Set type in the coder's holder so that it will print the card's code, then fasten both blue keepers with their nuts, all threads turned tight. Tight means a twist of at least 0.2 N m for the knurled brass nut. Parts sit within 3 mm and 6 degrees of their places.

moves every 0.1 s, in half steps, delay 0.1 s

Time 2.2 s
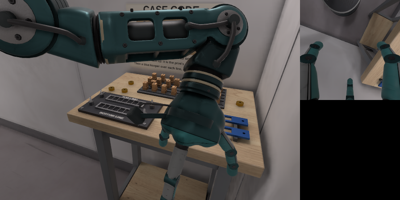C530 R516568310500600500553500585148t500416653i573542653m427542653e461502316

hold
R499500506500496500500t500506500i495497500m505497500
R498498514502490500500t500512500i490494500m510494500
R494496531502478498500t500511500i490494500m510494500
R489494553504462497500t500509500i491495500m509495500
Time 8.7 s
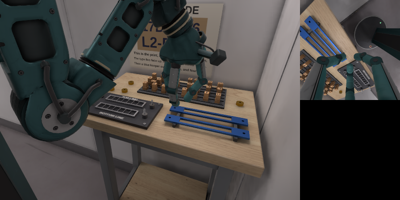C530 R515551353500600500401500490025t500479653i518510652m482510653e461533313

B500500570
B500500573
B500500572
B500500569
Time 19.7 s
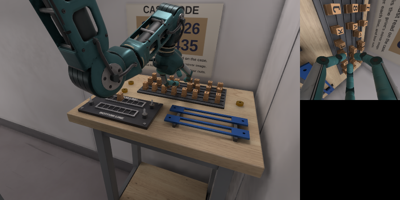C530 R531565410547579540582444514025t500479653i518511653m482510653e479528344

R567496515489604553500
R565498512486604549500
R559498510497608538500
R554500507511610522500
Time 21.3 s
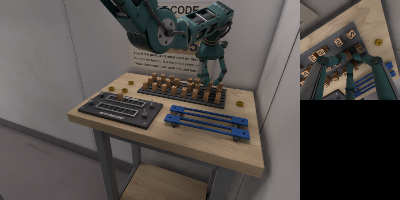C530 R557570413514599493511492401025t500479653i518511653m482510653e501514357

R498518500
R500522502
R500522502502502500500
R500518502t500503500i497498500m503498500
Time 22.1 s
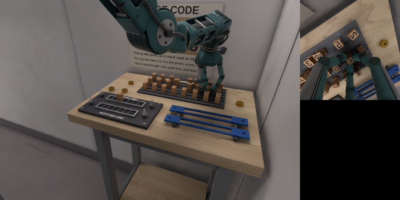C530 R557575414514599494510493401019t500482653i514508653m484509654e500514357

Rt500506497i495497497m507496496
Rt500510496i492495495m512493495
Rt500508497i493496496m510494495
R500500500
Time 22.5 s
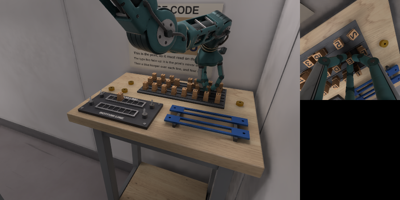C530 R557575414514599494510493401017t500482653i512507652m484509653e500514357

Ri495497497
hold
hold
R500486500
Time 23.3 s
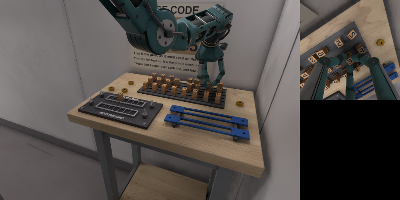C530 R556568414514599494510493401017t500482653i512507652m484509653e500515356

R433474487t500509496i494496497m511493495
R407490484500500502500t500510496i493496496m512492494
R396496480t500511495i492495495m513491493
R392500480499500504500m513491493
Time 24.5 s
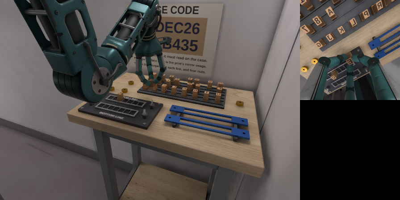C530 R495563402511599495510494401016t500483653i512507651m485509653e464533332

R405502484t500509496i494497497m510492494
R429502487t500510496i493496497m512491494
R455504492t500509496i494497497m510492494
R480506497t500508496i495498498m509492495
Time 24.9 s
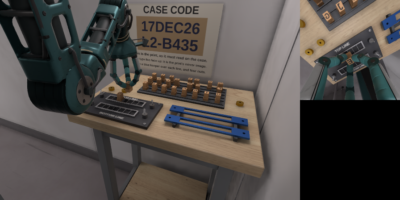C530 R477563398509599496510495401016t500483653i512507652m485509653e460533325

R494504499500500502500i496498498m509493495
Rm509492495
Rm509492495
Rm509492495
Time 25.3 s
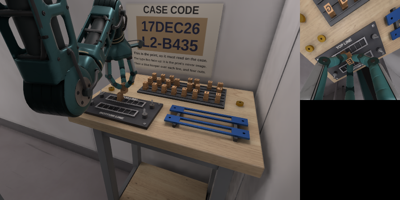C530 R476564398509600496510495401016t500483652i512507652m485509653e460533325

Rm510492495
Rm510492495
R500504500m510492495
R500512500m510492495
R500522500m510492495
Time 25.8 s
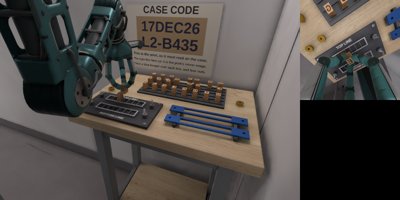C530 R476565398509600495510495401016t500483652i512507652m485509653e459533324

R500532500498500502500m510492495
R500536500i496498499m510492495
R500536500500500500500m510492495
R500528500m510492494
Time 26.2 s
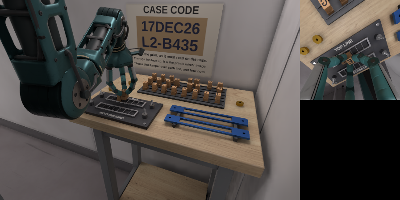C530 R476572398508600494510494401017t500483652i512507652m485509653e459533322

R500518500i496498498m510492494
Rm510492494
Rm509492495
Rm509492495
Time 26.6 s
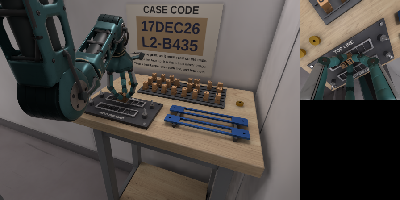C530 R476575398508600495510494401017t500482653i512507652m485509653e459533322

Rm509492495
Rt500506498i497499499m507494496
Rt500502500i499500500m502498499
R500502500500502500500t500499500i501500500m499500500
Rt500499500i501501500m499501500
Rt500498500i502501500m499501500
Rt500498500i503501500m498501500
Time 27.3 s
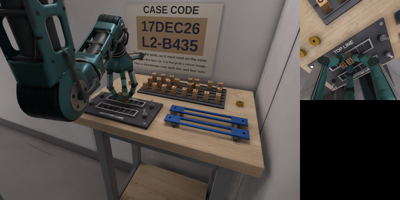C530 R476575398508600495509494401020t500480653i513508652m483510653e459533322

R500498500t500495500i506503500m496502500
R500484500t500496499i506503500
R504470501t500498499
R521464507m500500499
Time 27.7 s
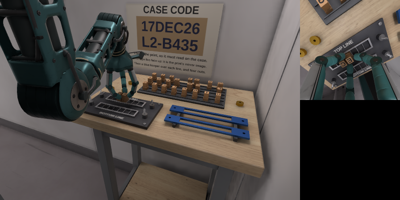C530 R476572398508600495509494401030t500476652i519511652m479512653e459533322

R545468512
R578480522502498500500
R603494528502498502500t500502500i498499500m502499500
R617498529i497498499m503499499
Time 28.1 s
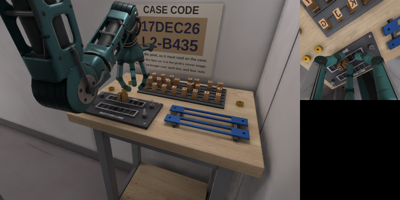C530 R491567402507600496510495401029t500477652i520511652m480511652e463533331

R621498532t500505498i493496497m507496497
R619500532502500500500t500499500i499500500m501500500
R619500532t500502499i497498499m503498499
R619498532502498500500t500499502i503502502m497502502
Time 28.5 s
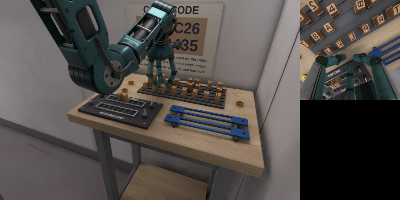C530 R516567409506600496510496401022t500479651i516509651m484509651e476529344

R619498532502498500500t500501500i499500500m501500500
R617500529t500504499i495497498m505497498
R608502526502500500500t500500501i502501501m499501501
R580504520t500499501
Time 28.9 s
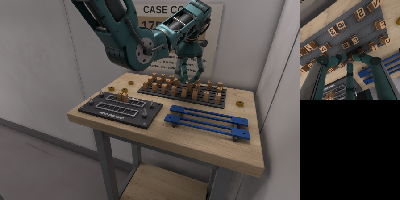C530 R541567416505600497511496401017t500482651i514508651m486508651e493519355

R551506513502500500500
R523506507
R506506503
hold
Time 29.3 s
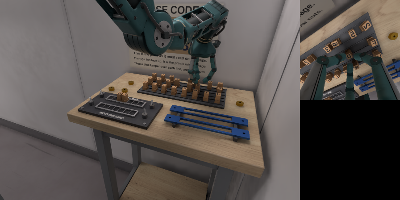C530 R548569418504600498511497401025t500479653i518510653m483510653e499515357

hold
hold
R500504500
R500510500
R498518502
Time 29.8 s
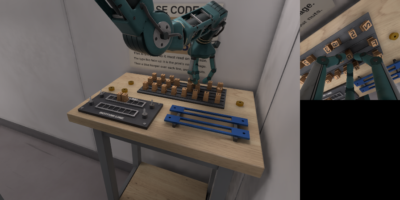C530 R548570418505600498511497401025t500479653i518510653m483510653e498515357

R498522502
R500522500
R500518500t500503500i497498500m503499500
R500510500500502500500t500505500i495497500m504497500
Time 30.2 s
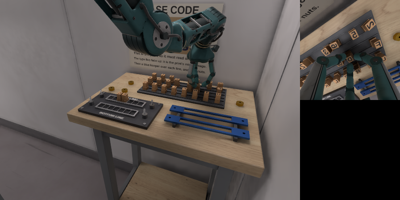C530 R548574418505600498511497401025t500479653i518510653m483510653e498515357

Rt500505500m505497500
Rt500500499i495497500m500500499
Rt500502499i499499499m503498499
Rt500506497i495497497m507496496
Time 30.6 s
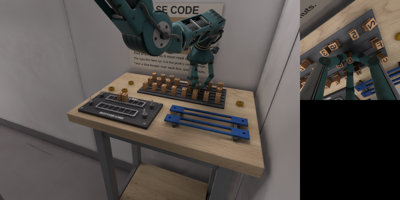C530 R547575418505600498511497401019t500481653i513508653m483510653e498515357

Rt500510496i492496495m511493495
Rt500508497i493496497m510494496
Ri494497497
hold
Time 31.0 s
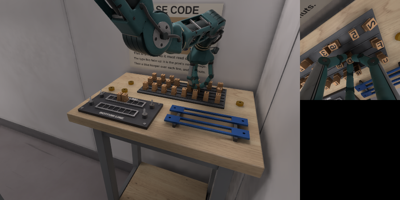C530 R547575418504600498511497401016t500482653i512507652m484509653e498515357

Rm509494495
hold
hold
R500486500
R500470500
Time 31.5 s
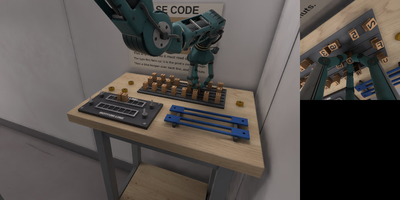C530 R547574418504600498510497401016t500482653i512507652m484509653e498515357

R498454500
R488446496
R463456487
R436474480
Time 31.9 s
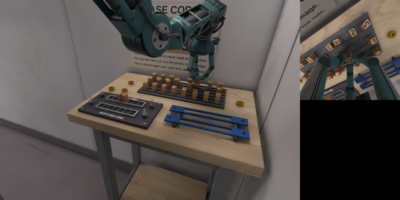C530 R544564417505600498510497401016t500482653i512507652m484509653e496517356

R413488473t500509496m511493494
R399496469500500502500t500510496i493495496m512492494
R395500466t500511496i492495496m512492494
R395502466500498502500m512492494
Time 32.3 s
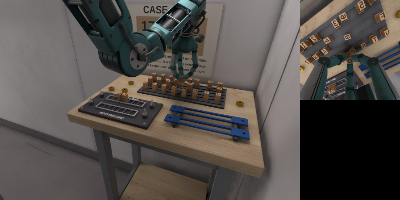C530 R524562410504600498511498401016t500483653i512507652m485509653e482526347

R397502466498498502500m512492494
R395502466498498504500t500510495m512491493
R395500466i493495496m512491493
R395502468m512491493
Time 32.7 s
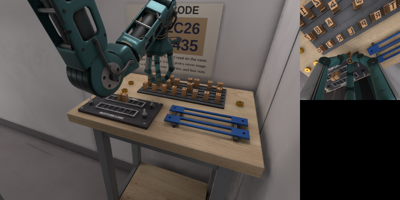C530 R502562403503600498512497401016t500483653i511507652m485509653e469531336

R401502469m512491493
R409502470t500509496i494496497m510492494
R432502477499500504500t500508497i496497498m509493496
R457504486m509493496
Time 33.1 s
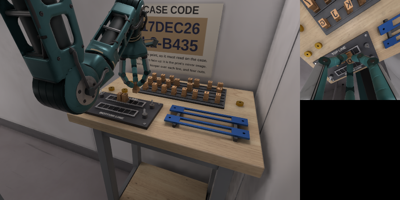C530 R483563397503600498512497401016t500483653i512507652m484509653e461533326

R480506495m509493496
Rm509493495
Ri496497498m509493495
Rm509492495
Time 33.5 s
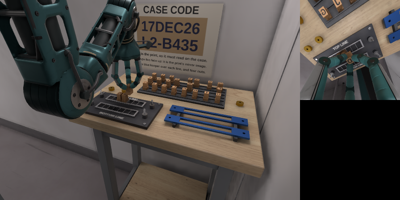C530 R481563396502600497512497401016t500482653i512507652m484509653e460533324

Rm509493495
Rm509493495
R500502500m509492495
R500506500m509492495
R500510500m509492495
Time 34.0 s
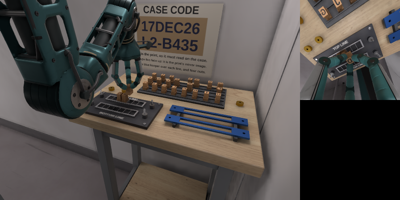C530 R481564396502600497512497401016t500482653i512507652m484509653e460533324

R500520500502500498500i496497498m509492495
R500530500504500499500m509492495
R500536498m509492495
R500536498i496497498m509492495
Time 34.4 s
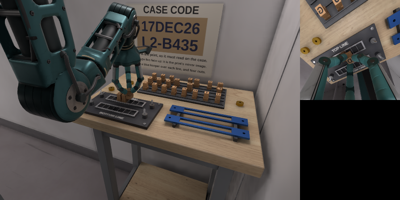C530 R481570396502600499512499401016t500482653i512507652m484509653e459533321

R500528500i496497498m509492495
R500518502i496498498m509492495
R500508500m509492495
Rm509492495
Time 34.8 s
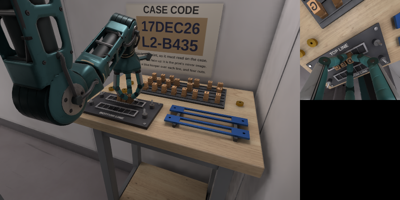C530 R481574396502600499512499401016t500483653i512507652m484509653e458533320

Rt500509495i495497497m510491494
Rt500510496i494496497m511491494
Rt500508496i495497497m509493495
Rt500503499i499499499m503498498
Rt500499500i501500500m499500500
Rt500499500i501501500m499501500
Rt500498500i502501500m498501500
Rt500498500i503502500m498501500
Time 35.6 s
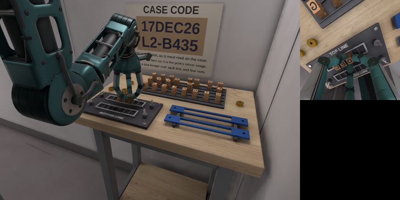C530 R481574396502600499512499401019t500481653i513507652m483510653e458533320

R500498500t500495500i506504501m495503500
R500484500m497502500
R501470504t500498500i505503501
R508468519500502498500
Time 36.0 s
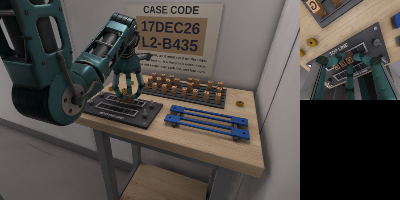C530 R481572396502600499512499401029t500476653i518511653m479512653e459533321

R517474541498502498500
R529486570497500496500
R542494596495498491500t500503500i498499500m503498500
R548498609495498489500t500505498i495497498m505497498
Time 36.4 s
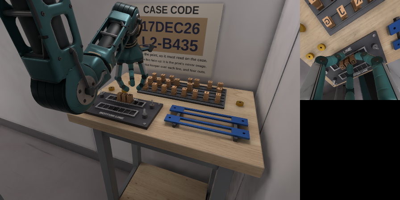C530 R485568407505600498511497401031t500477653i520512653m479512653e464532336

R548498611497500492500t500502500i498499500m502499500
R545500605499500492500
R542500596499500492500
R531504573499500492500
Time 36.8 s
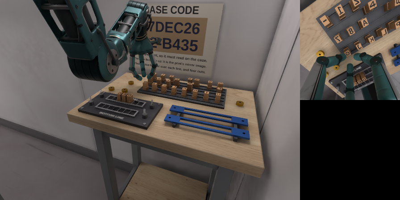C530 R495568430512599494512493401025t500479653i518510653m482510653e471525357

R520508549
R509512521
R503508506
R500506498
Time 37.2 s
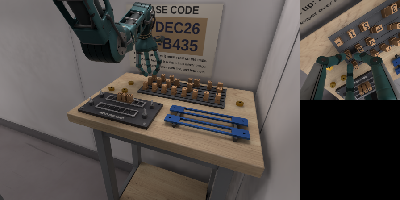C530 R499569439514599493511492401026t500479653i518510653m482511653e473521363

hold
hold
hold
R500504502
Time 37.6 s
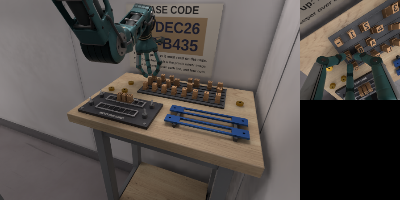C530 R499570439514599494511492401026t500479653i518510653m482511653e472522363

R500508500
R500514500
R500522500
R500522500
